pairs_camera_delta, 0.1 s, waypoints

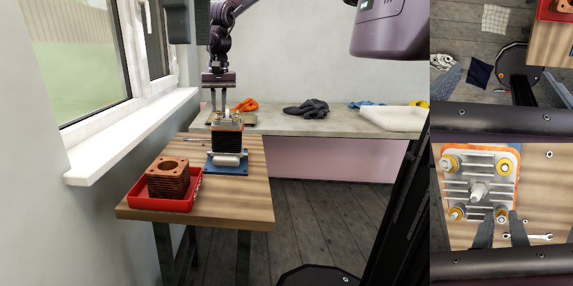R 14 -121 763, 2 92 40, -100 2 0, 20. L -25 -130 261, 2 92 40, 14 -40 91, 110. Base. Camera 383, -2 -92 -40

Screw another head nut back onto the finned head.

R: position x=+0 y=+0 z=+0 rotation rx=-0.1 ry=-1.6 rz=-0.9 grip=-19 | L: position x=+0 y=+0 z=+0 | base forward=+0 left=+0 turn_left=+0.0
